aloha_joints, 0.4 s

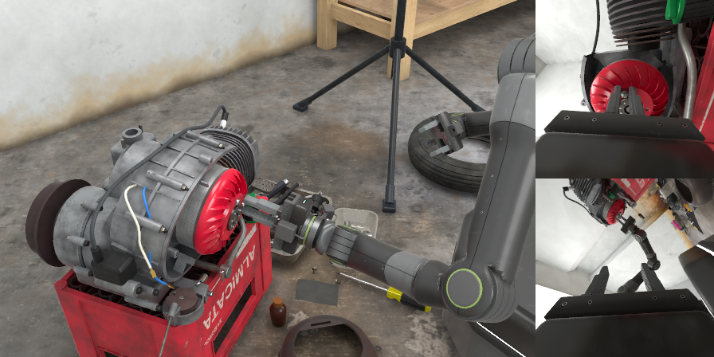R joints 26 3 37 102 -105 -165, 456 -37 315, -21 95 23, -67 3 -74, 58. L joints -20 35 96 -97 -38 30, 438 551 407, 85 48 20, 6 28 -96, 14. Torso joints 229. Camera -332 1044 1117, 67 -47 -58, -60 -80 -4
[-0.343, 0.608, 1.673, -1.691, -0.659, 0.524, 0.13, 0.445, 0.056, 0.650, 1.783, -1.834, -2.884, 0.53, 0.229]

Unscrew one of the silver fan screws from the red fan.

[-0.341, 0.605, 1.671, -1.690, -0.659, 0.512, 0.08, 0.446, 0.056, 0.649, 1.783, -1.834, -2.884, 0.53, 0.229]
